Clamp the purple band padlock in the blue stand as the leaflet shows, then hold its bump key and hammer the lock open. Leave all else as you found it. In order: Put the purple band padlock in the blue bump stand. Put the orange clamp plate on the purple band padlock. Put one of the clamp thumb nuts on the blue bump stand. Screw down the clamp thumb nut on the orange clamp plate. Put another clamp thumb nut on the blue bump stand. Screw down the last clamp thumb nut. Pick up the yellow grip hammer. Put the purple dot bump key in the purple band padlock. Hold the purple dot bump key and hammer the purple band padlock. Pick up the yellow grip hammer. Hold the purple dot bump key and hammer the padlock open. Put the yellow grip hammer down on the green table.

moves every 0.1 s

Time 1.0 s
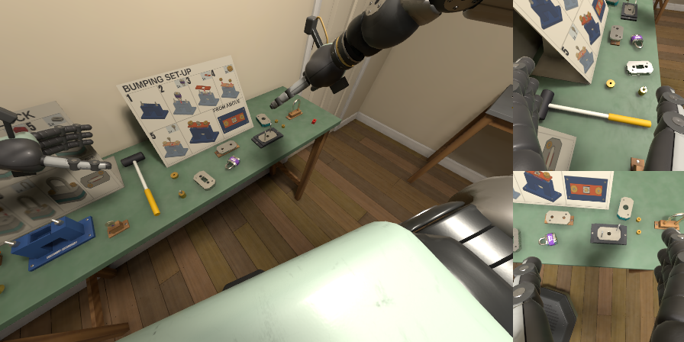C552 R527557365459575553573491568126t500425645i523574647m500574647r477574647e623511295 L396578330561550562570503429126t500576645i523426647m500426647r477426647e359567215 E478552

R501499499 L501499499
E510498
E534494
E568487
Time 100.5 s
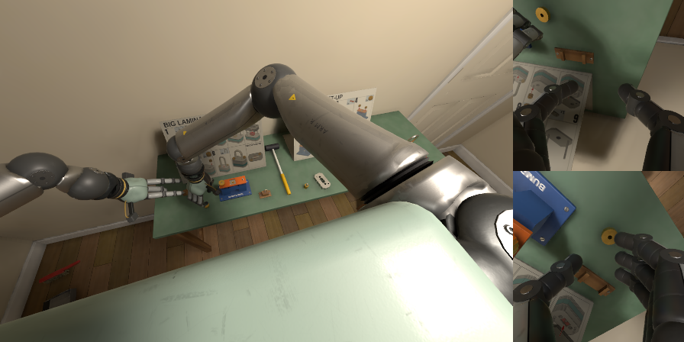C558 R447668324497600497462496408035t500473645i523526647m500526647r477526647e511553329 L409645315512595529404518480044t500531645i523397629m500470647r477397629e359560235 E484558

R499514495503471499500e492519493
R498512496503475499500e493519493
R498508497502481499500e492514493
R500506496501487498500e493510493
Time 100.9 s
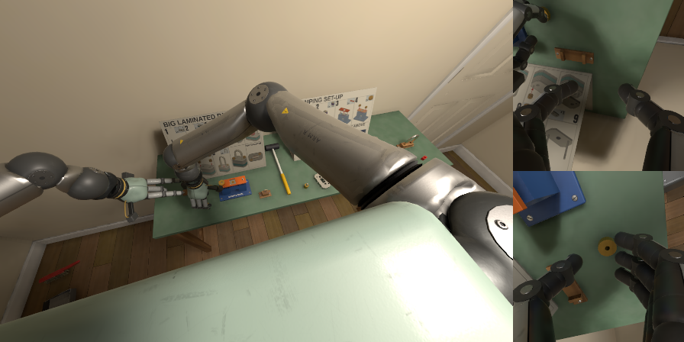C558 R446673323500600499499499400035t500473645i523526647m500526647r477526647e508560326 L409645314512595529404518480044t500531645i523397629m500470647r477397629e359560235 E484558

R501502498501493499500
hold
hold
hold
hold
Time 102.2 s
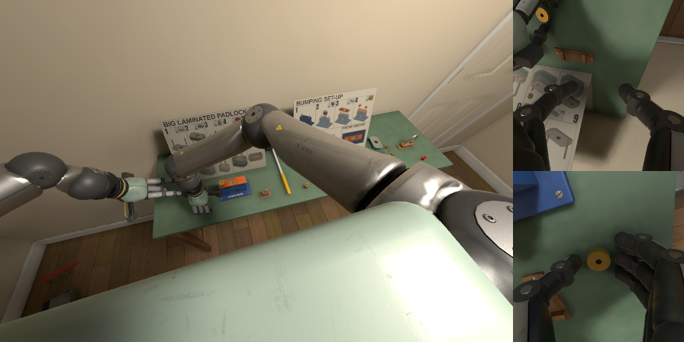C558 R445682320501600500505500400035t500473645i523526647m500526647r477525647e507569323 L409645315512595529404518480044t500531645i523397629m500470647r477397629e359560235 E484558

R502500500
Rm500499500
Rt500501500i500498500m500498500r500498500
Rt500505500i500495500m500494500r500495500
hold
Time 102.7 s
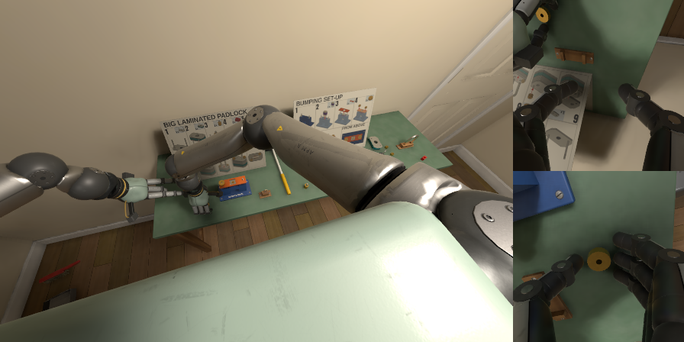C558 R445682320501600500505500400030t500475645i523523647m500523647r477523647e507570323 L409645315512595529404518480044t500531645i523397629m500470647r477397629e359560235 E484558

Ri500495500m500494500r500495500
Rt500504500i500495500m500495500r500496500
Rt500504499i500498499m500497499r500498499
Rt500512496i500494498m500493498r500494498
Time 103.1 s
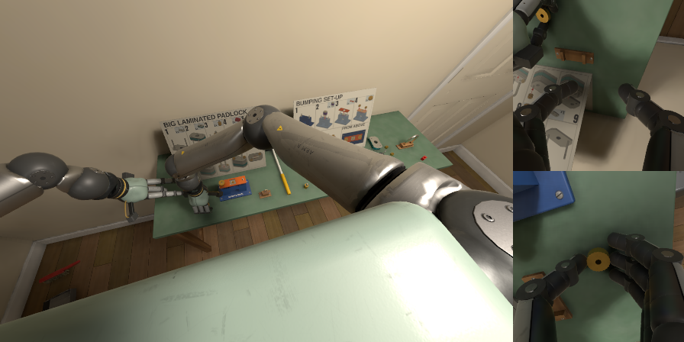C558 R445682320501600500505500400022t500479644i523518646m500519647r477518646e507570323 L409645315512595529404518480044t500531645i523397629m500470647r477397629e359560235 E484558

Rt500514495i500494498m500492497r500493498
R501498499t500510497m500493498r500495499
R501488499500499500500m500491498
R503477499500496500500t500505499i500499500
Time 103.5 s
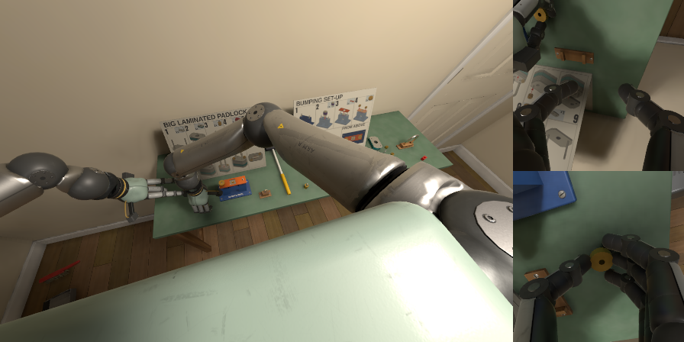C558 R445679320501600500507500400019t500484643i523513645m500521647r477513645e507569323 L409645315512595529404518480044t500531645i523397629m500470647r477397629e359560235 E484558

R508473500500486500500t500503500m500491498
R514473501499475500500t500502500i500501501m500492498r500501501
R518473502499466500500t500502500i500502501m500493498r500502501
R522473503499459500500t500501500i500502501m500494498r500502501
